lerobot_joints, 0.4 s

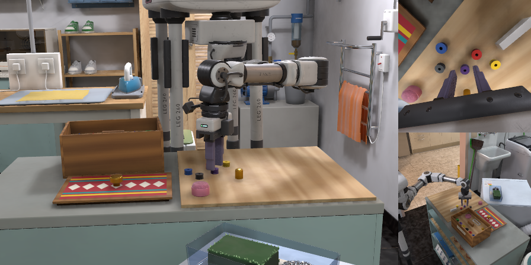R joints -29 94 85 101 85 94 59, 710 -190 35, 0 0 -100, -74 67 0, 36. Torso joints 561. Base. Camera 1835 -526 390, -94 25 -23, 26 97 -2
{"j1.pos": -29.0, "j2.pos": 93.6, "j3.pos": 85.3, "j4.pos": 101.5, "j5.pos": 85.2, "j6.pos": 93.7, "j7.pos": 59.3, "grip.pos": 33, "t1.pos": 560.6, "forward.pos": 0.0, "left.pos": 0.0, "turn_left.pos": 0.0}

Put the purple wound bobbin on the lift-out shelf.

{"j1.pos": -29.1, "j2.pos": 92.9, "j3.pos": 86.3, "j4.pos": 101.8, "j5.pos": 86.1, "j6.pos": 92.9, "j7.pos": 59.3, "grip.pos": 0, "t1.pos": 560.7, "forward.pos": -0.1, "left.pos": 0.0, "turn_left.pos": 0.0}
